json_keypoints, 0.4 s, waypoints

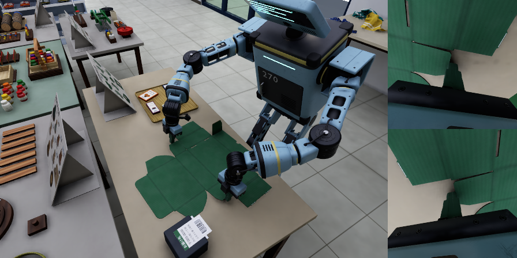R 619 -218 19, 8 -1 -100, 1 100 -1, 0. L 624 208 21, 8 1 -100, 0 100 1, 0. Base. Camera 1051 527 888, -45 -58 -68, -79 62 -1
{"right": {"points": [608.8, -217.2, 139.0, 618.7, -228.4, 19.6, 618.9, -208.4, 19.4]}, "left": {"points": [613.8, 206.4, 141.0, 623.5, 217.9, 21.5, 623.5, 197.9, 21.2]}, "base": [0.0, 0.0, 0.000]}

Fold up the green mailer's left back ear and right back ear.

{"right": {"points": [608.3, -191.9, 185.0, 618.4, -201.5, 65.4, 618.6, -181.5, 65.4]}, "left": {"points": [612.6, 181.1, 186.5, 622.5, 191.4, 66.9, 622.3, 171.4, 66.9]}, "base": [-0.1, 0.0, 0.000]}
